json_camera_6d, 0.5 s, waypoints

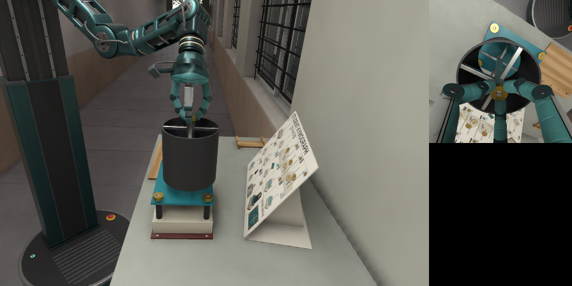R -65 -70 703, -6 89 45, -2 -45 89, 19, tips 0 -17 151, 12 7 151, -18 11 152. Base. Camera 586, 6 -90 -44
{"arm": {"position": [-0.065, -0.070, 0.703], "rotation": [-0.998, -0.048, -0.044, -0.018, -0.448, 0.894], "gripper": 0.019, "thumb": [0.000, -0.017, 0.151], "index": [0.012, 0.007, 0.151], "middle": [-0.018, 0.011, 0.152]}, "base": [0.000, 0.000, 0.000]}

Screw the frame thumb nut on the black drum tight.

{"arm": {"position": [-0.064, -0.071, 0.702], "rotation": [-0.983, -0.134, 0.124, 0.170, -0.426, 0.888], "gripper": 0.024, "thumb": [0.000, 0.011, 0.132], "index": [-0.023, -0.013, 0.119], "middle": [0.020, -0.011, 0.120]}, "base": [0.000, 0.000, 0.000]}
